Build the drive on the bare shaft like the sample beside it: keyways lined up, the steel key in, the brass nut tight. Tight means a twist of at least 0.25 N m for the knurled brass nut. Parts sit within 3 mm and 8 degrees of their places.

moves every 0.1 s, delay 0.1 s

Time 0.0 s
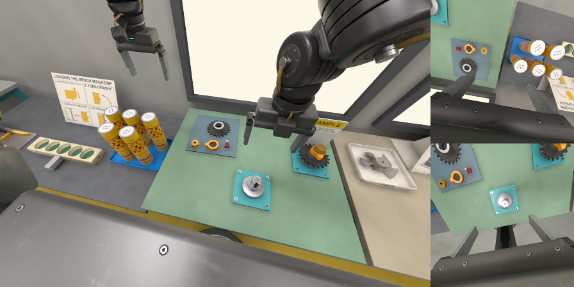C553 R535581308500600500597500477110e577473274 L447567369500600500403500523110e409490318

hold
B500500495
B500500482
R501500500 L501500500 B500500465
B500500450
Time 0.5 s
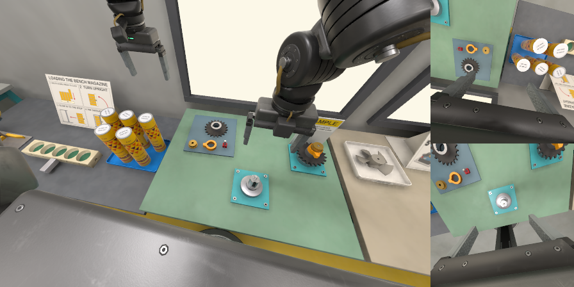C553 R535581308500600500597500477110e577473276 L447567369501600500403500523110e409490317

L504499500 B500500440
R503500499 L504499500 B500500435
B500500434
B500500439
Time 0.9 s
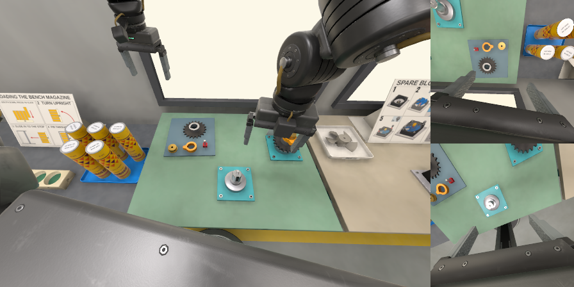C553 R535581308500600500597500477110e576473276 L447567369500600500403500523110e407490316

B500500450
B500500464
L498500500 B500500480
R498500500 L497500499
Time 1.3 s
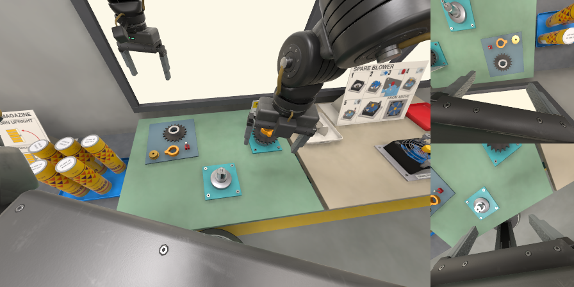C553 R535581308500600500597500477110e577473275 L447567369500600500403500523110e409490318

R497500500
hold
L499500500
hold
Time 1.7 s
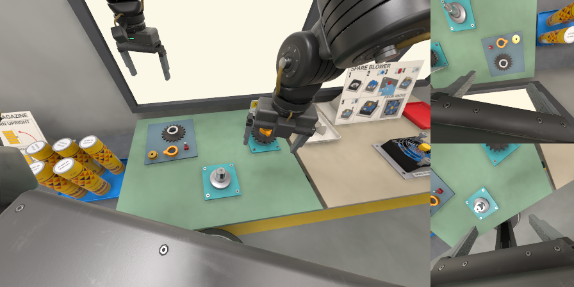C553 R535581308500600500597500477110e578473274 L447567369500600500403500523110e410490318

hold
hold
hold
R502500500500501500500 L499506501500499500460
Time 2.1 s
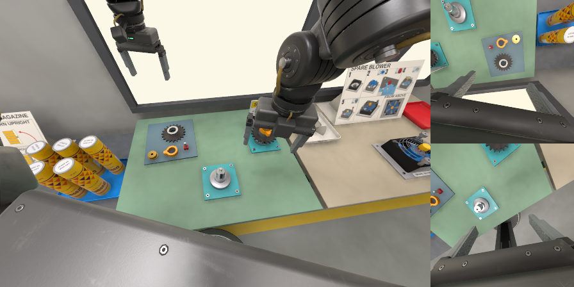C553 R535581308500600500597500477110e577473274 L446567369500600500403500523110e409490318

R505501500 L500514503
R509501500500503500500 L500527505500498500500
R513502501500504500500e515505502 L500538508500497500500
R517502501500506500500e522508504 L498548510500496500500
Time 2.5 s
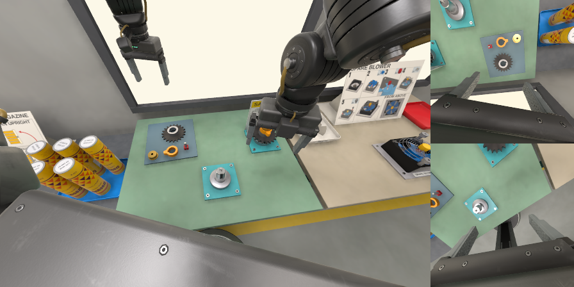C553 R537581308500600500597500475110e579474274 L446574371500600500402500520086e408494321

R521503501500507500500e523507502 L498553511500495500500
R524503501500507500500e521505499 L499555511500495500500e494538522
R525503501500508500500e524508499 L499555510501495500500e493544522
R526503501500509500500e529511500 L498555510501495500500e494546520
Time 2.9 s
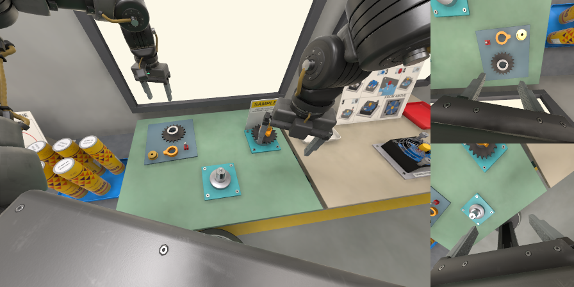C553 R546583308500600500594500466110e588476275 L446596375500600499401500514070e407506329

R528503501500509500500e529511499 L498554511500495500500
R529504501500509499500e528511498 L499553511500495499500e500543515
R530504501500509499500e529513498 L499554509501496500500
R528504500500509500500e527513496 L499550506501497500500e500539510
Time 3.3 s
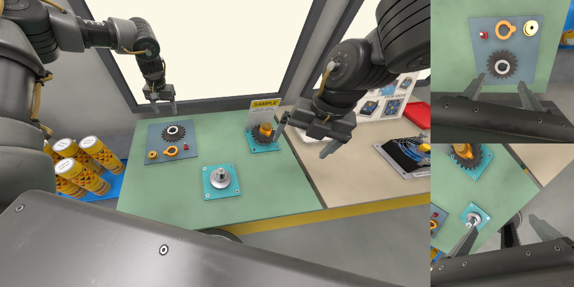C553 R557584308500600500589500454110e599481274 L445618379500600499400500507070e406523336

R526503500500508500500e526513496 L499542504e500535507
R524503500500508499500e524514497 L500533502e499529505
R522502501500507499500 L500525501
R519502501500506500500 L500517500
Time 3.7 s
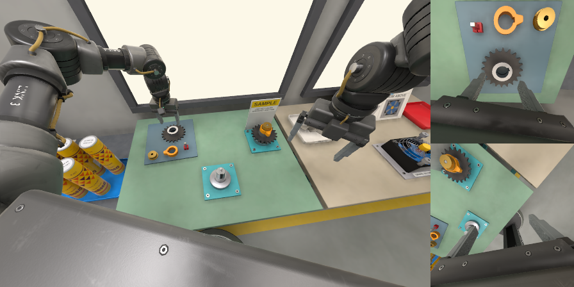C553 R567585309500600500583500444110e610486273 L445634381500600500400500505070e407538340

R516502500500505500500 L500511499
R511501500500504500500 L500505499
R507500500 L500502500
R503500500500501500500 L500501500
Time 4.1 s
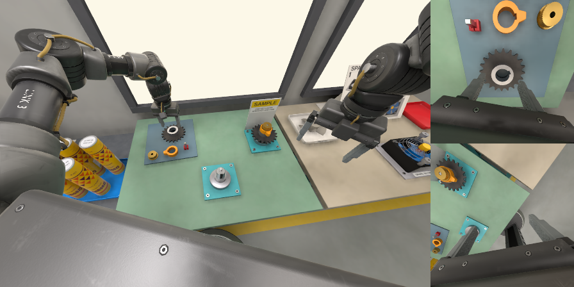C553 R573586309500600500579500439110e615489271 L445638381500600500400500505070e407541340

hold
hold
hold
L499506500
L499513500
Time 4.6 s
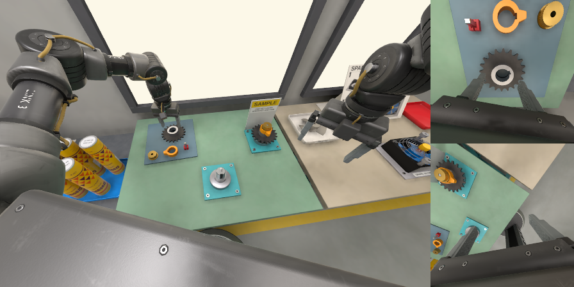C553 R574586309500600500579500438110e616489270 L445638381500600500400500505070e407542340

L499521500
L500524500
L499521500
L500514500500500500460
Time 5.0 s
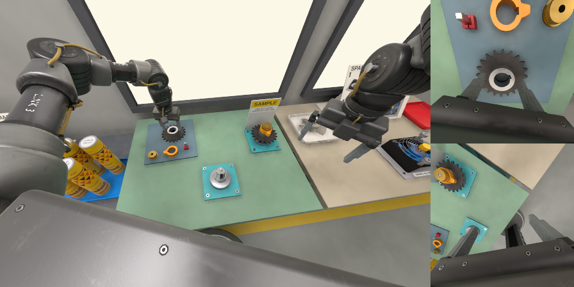C553 R574586309500600500579500438110e616489270 L444646381500600500400500505070e408547341

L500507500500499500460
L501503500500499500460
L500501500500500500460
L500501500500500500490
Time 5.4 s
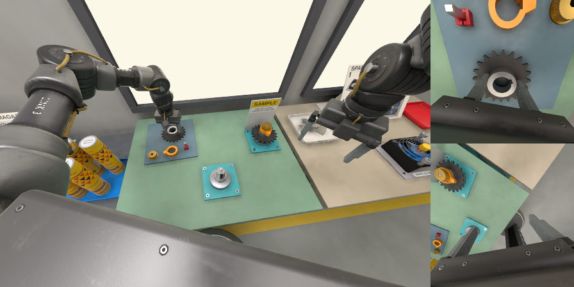C553 R574586309500600500579500438110e616489270 L444650381500600500400500504055e409549341

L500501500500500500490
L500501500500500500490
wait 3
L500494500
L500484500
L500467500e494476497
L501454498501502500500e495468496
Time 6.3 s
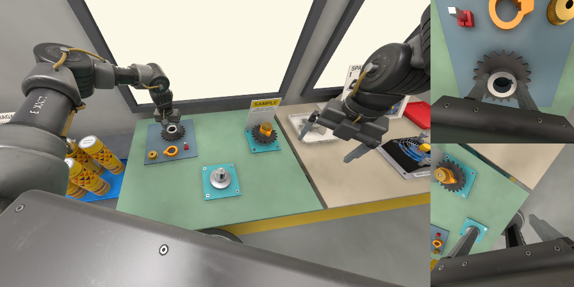C553 R574586309500600500579500438110e616489270 L445646380500600499400500504056e409548341

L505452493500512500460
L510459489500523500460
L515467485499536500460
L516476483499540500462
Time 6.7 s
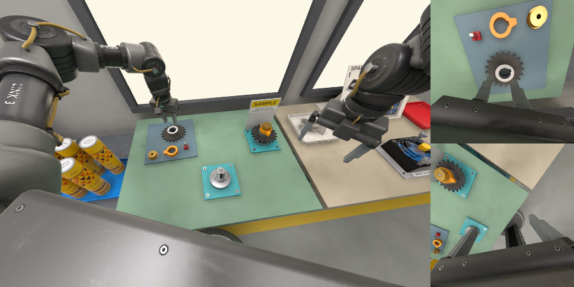C553 R574586309500600500579500438110e616489271 L447628378500600501403500526031e406536340

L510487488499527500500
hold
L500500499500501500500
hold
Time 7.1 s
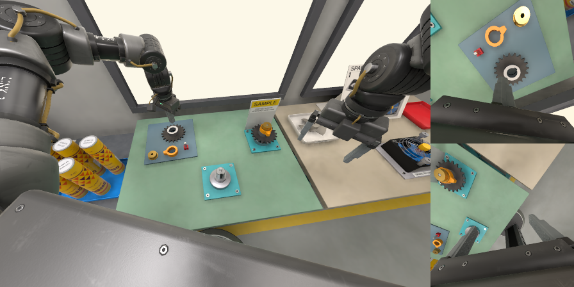C553 R574586309500600500579500438110e616489271 L450623374500600500416500555000e407530339

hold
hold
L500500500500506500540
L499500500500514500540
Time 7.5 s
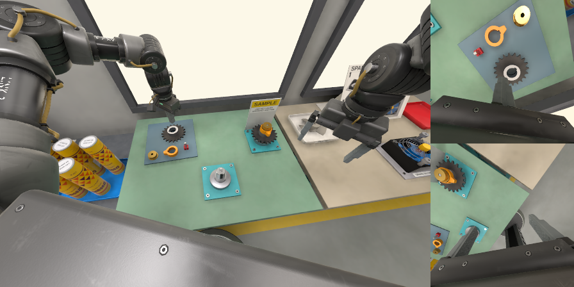C553 R574586309500600500579500438110e616489270 L451624374500600500417500555000e407530338

L498501501500527500540
L498502502500538500540
L498503503500546500540
L498503503500550500531e500500500
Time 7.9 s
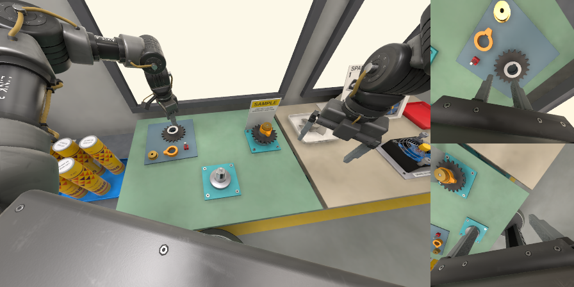C553 R574586309500600500579500438110e616489270 L450624375500600500446500584046e407530338

L497503503500552500500
L497503503500552500500e500504501
L498503503501552500500
L498504503501552500500e499506501
